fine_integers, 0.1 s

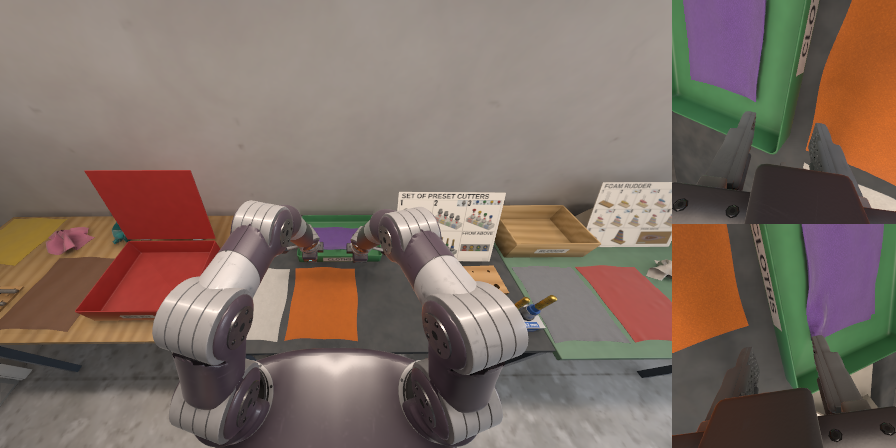R 524 -83 104, 40 1 -92, 92 1 40, 51. L 528 89 104, 39 0 -92, -92 1 -39, 51. Base. Head 0 48. Camera 21 0 838, 67 0 -74, 0 -100 0
52366,-8319,10435,19892,20052,4204,5135,52753,8938,10439,-19914,20107,-3986,5128,0,0,0,-11,8373

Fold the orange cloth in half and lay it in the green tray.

47840,-7135,9493,20687,20863,2815,5135,48248,10360,9486,-20709,20910,-2677,5128,8,7,0,-5,8371
